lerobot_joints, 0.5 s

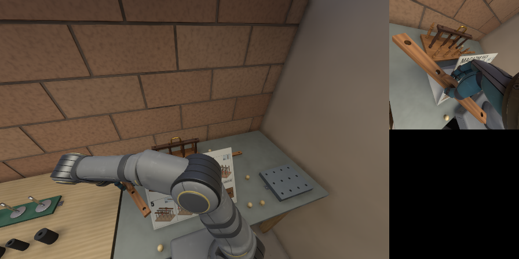R joints -37 23 27 83 -35 94 125, 344 306 248, -7 11 -99, 51 -85 -13, 19, tips 13 23 104, 20 55 105, 5 55 105. Torso joints 574. Base. Camera 22 136 720, 76 -22 -61, -28 -96 0
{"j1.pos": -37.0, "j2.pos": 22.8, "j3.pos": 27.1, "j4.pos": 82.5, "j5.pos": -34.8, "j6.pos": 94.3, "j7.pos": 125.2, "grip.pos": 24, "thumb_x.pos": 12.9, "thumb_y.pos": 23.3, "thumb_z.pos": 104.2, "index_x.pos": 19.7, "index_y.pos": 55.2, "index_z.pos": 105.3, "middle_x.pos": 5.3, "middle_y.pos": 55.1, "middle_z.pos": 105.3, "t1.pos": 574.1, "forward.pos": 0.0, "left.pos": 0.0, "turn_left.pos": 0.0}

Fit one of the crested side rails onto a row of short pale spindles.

{"j1.pos": -20.8, "j2.pos": 10.3, "j3.pos": 23.9, "j4.pos": 83.7, "j5.pos": -33.8, "j6.pos": 81.3, "j7.pos": 80.8, "grip.pos": 6, "thumb_x.pos": 13.9, "thumb_y.pos": 38.6, "thumb_z.pos": 99.4, "index_x.pos": 19.0, "index_y.pos": 48.2, "index_z.pos": 103.5, "middle_x.pos": 4.7, "middle_y.pos": 47.5, "middle_z.pos": 102.5, "t1.pos": 574.1, "forward.pos": 0.0, "left.pos": 0.0, "turn_left.pos": 0.0}
